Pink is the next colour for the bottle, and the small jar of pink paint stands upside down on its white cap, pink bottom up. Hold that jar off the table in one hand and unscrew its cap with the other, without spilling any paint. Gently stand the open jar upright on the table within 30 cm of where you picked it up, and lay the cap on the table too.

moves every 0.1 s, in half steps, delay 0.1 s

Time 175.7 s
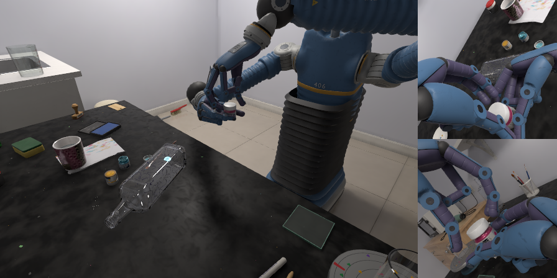C531 R517565391580505440440493420008t516530645i515570642m506537569r491536558e498616553 L512555390502600500598498522051t515492644i524426643m506426642r491468570e657512391

L501500498503588502500e456586484
L499502497503588502500
L500500500502578501500e433554508
L499502502503562499500
L501498503503534499500
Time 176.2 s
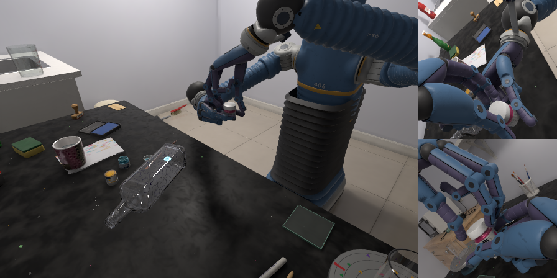C531 R517565391580505440440493420008t516530645i515570642m506537569r491536558e498616553 L512556389500600500584500446051t515492644i524426643m506426642r491468570e649530387

L500500504503512499500
R503496502
hold
L502498501
hold
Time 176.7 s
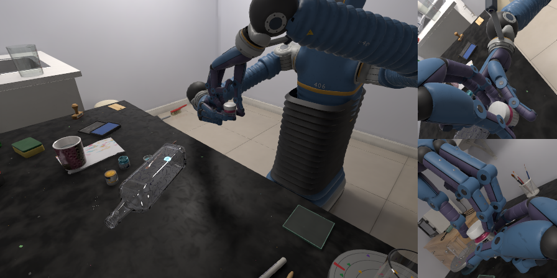C531 R517565392580505440440493420008t516530645i515570642m506537569r491536558e498616553 L512556389500600501575501434051t515492644i524426643m506426642r491468570e644533388

hold
L502496501498500499500
Lt500498500i500505500m500503500
Lt500497500i500506500m500505500
Lt500496500i500506500m500505500
Lt500496500i500506500m500505500
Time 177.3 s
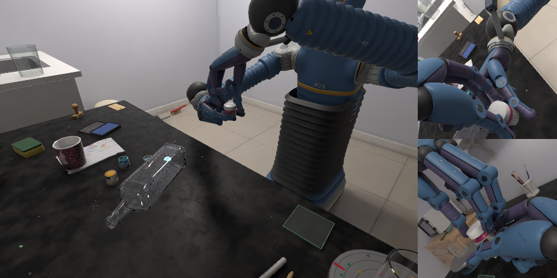C531 R517565391580505440440493420008t516530645i515570642m506537569r491536558e498616553 L512556389501600501575500434046t515490644i524430643m506429642r491468570e644532389

Lt500496500i500506500m500505500
Lt500496500i500506499m500505500
Lt500495500i499502499m500505500
Lt500499500m500505500
Lm501500500
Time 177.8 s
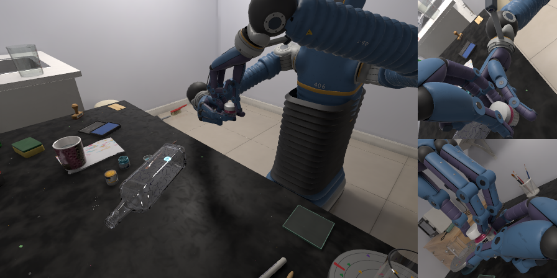C531 R517565391580505440440493420008t516530645i515570642m506537569r491536558e498616553 L512556389501600501575500434033t515484644i524436642m506437642r491468570e644532389

Lt500494501i500505499m500502499r500500499
Lt500487501i499507498m500505497r500500496
hold
Lr500500496
Lt501489500i499507498r500499496
